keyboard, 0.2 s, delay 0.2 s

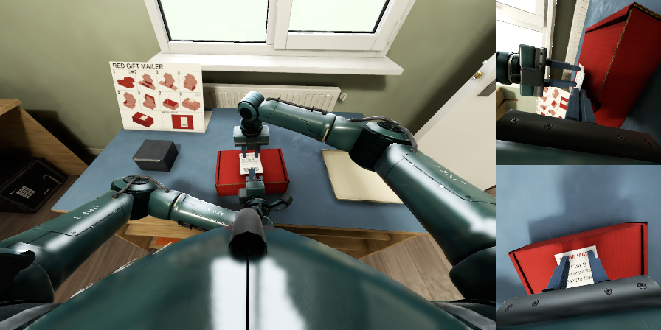R 10 445 429, -1 99 11, 100 0 6, 35. L 14 439 332, -6 21 98, 2 98 -21, 1. Base. Head 0 50. Camera 533, 0 76 64, 100 0 0

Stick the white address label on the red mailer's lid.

R> x1 L> r2 s8 z11
